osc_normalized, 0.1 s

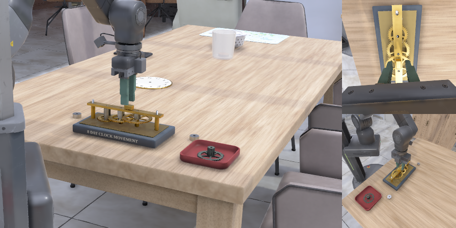R 336 -375 862, 0 0 -100, 79 -61 0, 29. Base. Camera -1093 -39 1301, 90 -29 -31, -29 -95 4

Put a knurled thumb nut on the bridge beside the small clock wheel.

[0.107, 0.075, 0.038, -0.002, -0.001, 0.318, 0.37, 0.000, 0.000, 0.000]
